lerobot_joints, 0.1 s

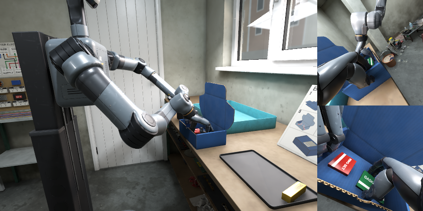R joints 35 26 -63 97 7 -77 74, 560 -4 820, 0 -1 -100, 100 -3 0, 52, tips 16 11 124, 27 80 125, 6 79 125, -13 40 60. L joints 63 65 -99 82 -11 45 65, 531 143 858, 0 -31 -95, -5 95 -31, 4, tips 17 -38 123, 25 -59 124, 6 -58 124, -14 -43 57. Torso joints 678. Base. Camera 273 -785 1192, 10 97 -23, 99 -12 -6
{"right_j1.pos": 35.3, "right_j2.pos": 25.8, "right_j3.pos": -63.1, "right_j4.pos": 96.5, "right_j5.pos": 7.1, "right_j6.pos": -76.6, "right_j7.pos": 74.1, "right_grip.pos": 54, "right_thumb_x.pos": 16.4, "right_thumb_y.pos": 10.9, "right_thumb_z.pos": 123.8, "right_index_x.pos": 26.5, "right_index_y.pos": 79.7, "right_index_z.pos": 124.9, "right_middle_x.pos": 5.6, "right_middle_y.pos": 79.4, "right_middle_z.pos": 124.7, "right_ring_x.pos": -13.3, "right_ring_y.pos": 40.3, "right_ring_z.pos": 59.7, "left_j1.pos": 62.6, "left_j2.pos": 65.0, "left_j3.pos": -99.3, "left_j4.pos": 82.0, "left_j5.pos": -11.0, "left_j6.pos": 45.2, "left_j7.pos": 65.3, "left_grip.pos": 4, "left_thumb_x.pos": 16.6, "left_thumb_y.pos": -37.8, "left_thumb_z.pos": 122.9, "left_index_x.pos": 24.6, "left_index_y.pos": -59.0, "left_index_z.pos": 124.0, "left_middle_x.pos": 5.6, "left_middle_y.pos": -57.7, "left_middle_z.pos": 124.4, "left_ring_x.pos": -13.5, "left_ring_y.pos": -42.7, "left_ring_z.pos": 56.7, "t1.pos": 677.7, "forward.pos": 0.0, "left.pos": 0.0, "turn_left.pos": 0.0}

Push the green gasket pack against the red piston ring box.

{"right_j1.pos": 36.1, "right_j2.pos": 25.5, "right_j3.pos": -63.4, "right_j4.pos": 95.8, "right_j5.pos": 7.9, "right_j6.pos": -75.2, "right_j7.pos": 72.4, "right_grip.pos": 39, "right_thumb_x.pos": 17.6, "right_thumb_y.pos": 29.8, "right_thumb_z.pos": 121.8, "right_index_x.pos": 25.6, "right_index_y.pos": 69.3, "right_index_z.pos": 123.9, "right_middle_x.pos": 5.6, "right_middle_y.pos": 69.1, "right_middle_z.pos": 122.7, "right_ring_x.pos": -13.2, "right_ring_y.pos": 40.8, "right_ring_z.pos": 58.1, "left_j1.pos": 62.5, "left_j2.pos": 65.0, "left_j3.pos": -99.2, "left_j4.pos": 82.0, "left_j5.pos": -10.9, "left_j6.pos": 45.3, "left_j7.pos": 65.2, "left_grip.pos": 0, "left_thumb_x.pos": 20.4, "left_thumb_y.pos": -65.4, "left_thumb_z.pos": 110.0, "left_index_x.pos": 23.7, "left_index_y.pos": -45.8, "left_index_z.pos": 119.1, "left_middle_x.pos": 5.6, "left_middle_y.pos": -42.2, "left_middle_z.pos": 116.1, "left_ring_x.pos": -13.5, "left_ring_y.pos": -42.8, "left_ring_z.pos": 56.7, "t1.pos": 677.7, "forward.pos": 0.0, "left.pos": 0.0, "turn_left.pos": 0.0}
